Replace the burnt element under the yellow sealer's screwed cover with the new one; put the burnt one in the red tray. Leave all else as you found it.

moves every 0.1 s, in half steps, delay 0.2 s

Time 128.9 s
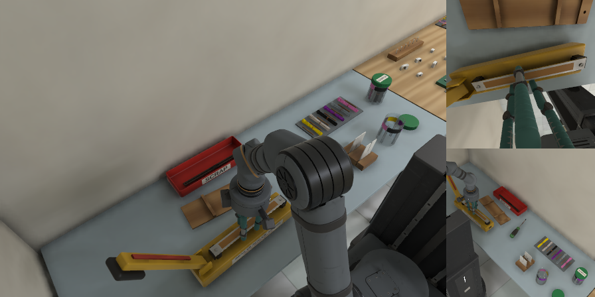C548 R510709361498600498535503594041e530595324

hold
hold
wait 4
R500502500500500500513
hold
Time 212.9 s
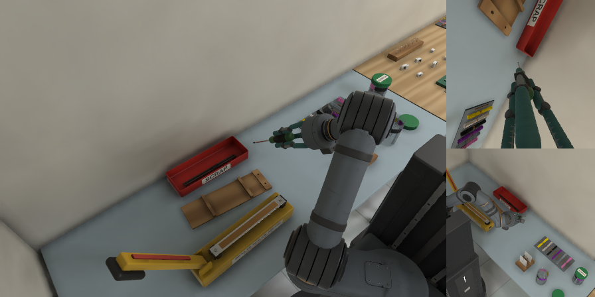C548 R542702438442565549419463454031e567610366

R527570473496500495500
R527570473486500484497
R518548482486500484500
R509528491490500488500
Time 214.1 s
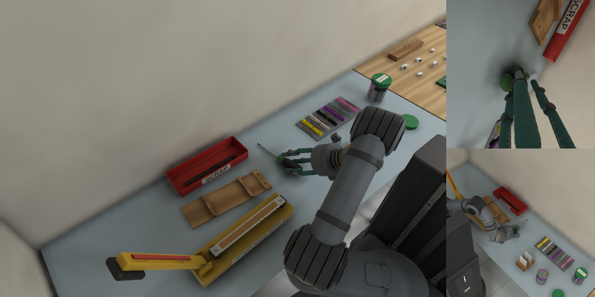C548 R551724431443567549418463456051e577623371

hold
R502476496
R505454496498500499540
R507436495496500495540
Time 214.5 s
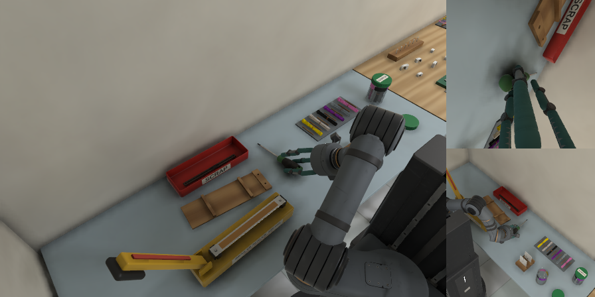C548 R551724431443567548418463456051e577623371

R505430496490500488540
R502430496484500483540
R501436498480498478533
R503438499478498477500
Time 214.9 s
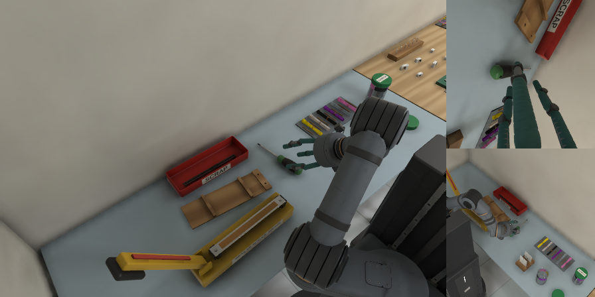C548 R552711430447571546417465457067e572611366

R503438499480500478500
R504448497483500480500
R504460497488500485500
R502478501493500492500
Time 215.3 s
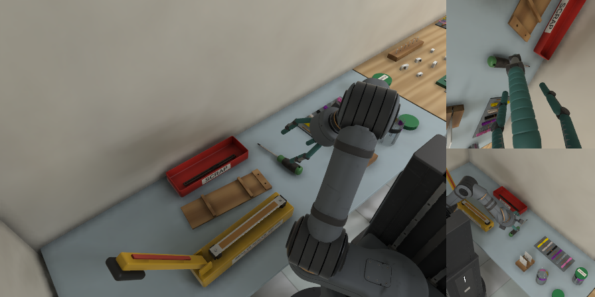C548 R552697429460585534411473462100e562599361

hold
hold
R498500499
hold
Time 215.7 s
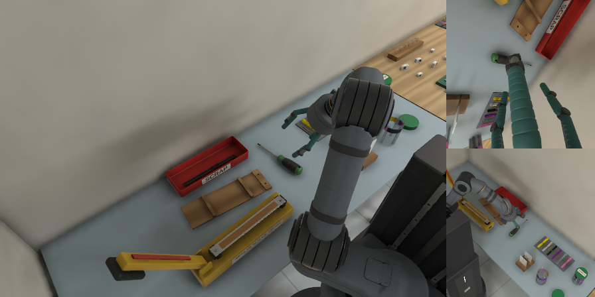C548 R553691429467590529409478464100e558597360

hold
hold
hold
hold
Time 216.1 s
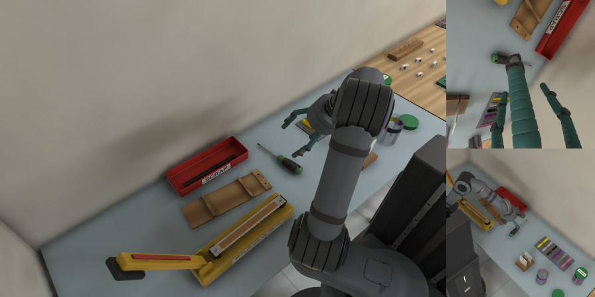C548 R553691429466589529410478463100e559597360

hold
hold
hold
hold
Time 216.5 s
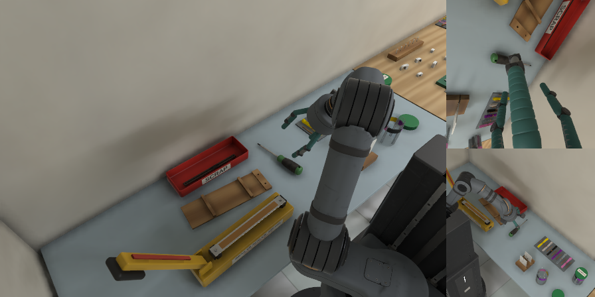C548 R553691429466589529410478463100e559597360

done
